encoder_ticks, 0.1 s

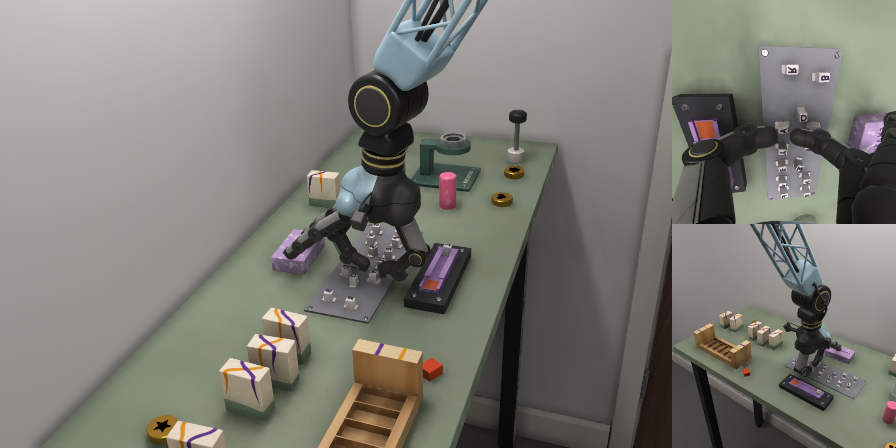R joints 27 40 1 107 1 26 -10, 667 -288 23, 11 -3 -99, 95 -29 12, 14, tips 0 -20 158, 30 125 157, 0 17 160, -30 125 157. Torso joints 520. Camera 563 624 606, 15 -87 -48, -99 -13 -7
2350,2505,2059,3269,2060,2341,1934,14,0,-20,158,30,125,157,0,17,160,-30,125,157,520

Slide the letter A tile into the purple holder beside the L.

2351,2509,2059,3269,2061,2336,1934,14,0,-20,158,30,125,156,0,18,160,-30,125,156,520
